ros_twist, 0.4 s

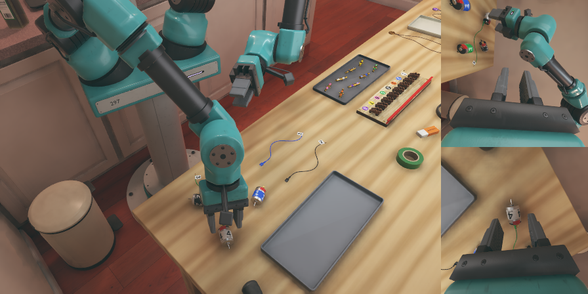R 741 -73 807, 26 -16 -95, -26 -96 9, 48. L 527 96 940, 62 -76 -20, 2 -23 97, 24. Camera 1091 -230 1445, -63 29 -72, 48 88 -6

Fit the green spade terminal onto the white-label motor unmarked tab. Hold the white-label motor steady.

right_twist: {linear: {x: -0.066, y: 0.027, z: 0.147}, angular: {x: 0.00, y: 0.00, z: 0.00}}
right_gripper: {position: 0.048}
left_twist: {linear: {x: 0.000, y: 0.000, z: 0.000}, angular: {x: 0.00, y: 0.00, z: 0.00}}
left_gripper: {position: 0.024}
